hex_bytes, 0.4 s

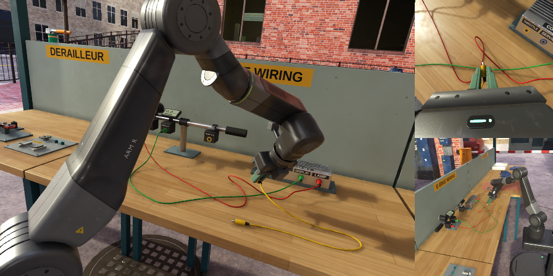R 181 328 699, -25 80 55, 91 0 41, 11. Base. Camera 1208, 3 30 96, 100 -9 0

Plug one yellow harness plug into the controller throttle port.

8D691D8A85CA7FEADFFED800800800
